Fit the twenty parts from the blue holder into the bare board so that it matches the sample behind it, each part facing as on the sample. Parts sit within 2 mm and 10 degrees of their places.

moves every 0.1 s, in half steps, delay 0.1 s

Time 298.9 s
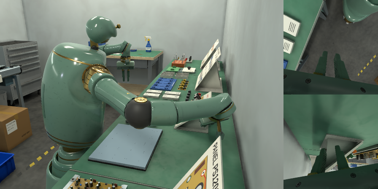C519 R570614467510566575401517498023e494573407 L471607618499600500400499504018e419565667

R515502485502518508500
R504500494
hold
R498498500500500498500
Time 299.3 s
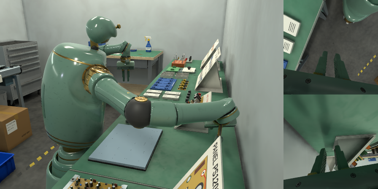C519 R573614464516565574401511511023e494572407 L471607618499600500400499504018e419565667

hold
R500500502
R502502504
R502504504
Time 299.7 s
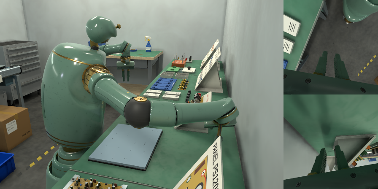C519 R573614465516565574401511511023e494573407 L471607618499600500400499504018e419565667

R502506504
R504508504
R504510504
R504510504
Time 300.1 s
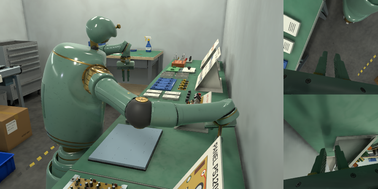C519 R574616466516565574401511511023e495573408 L471607618499600500400499504018e419565667

R504510502
R504510502
R502510502
R502510504
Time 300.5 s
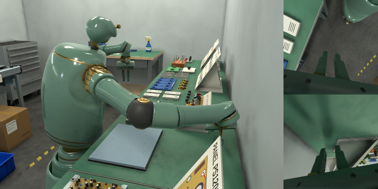C519 R575618466516565574401511511023e496574408 L471607618499600500400499504018e419565667

R504510504
R504510504
R504508504
R506506504
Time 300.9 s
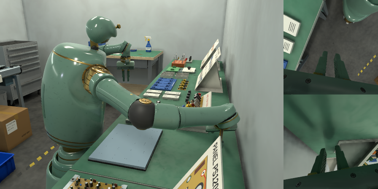C519 R576620467516565574401511511023e497575409 L471607618499600500400499504018e419565667

R508504504
R508504506
R505502510
R505500510
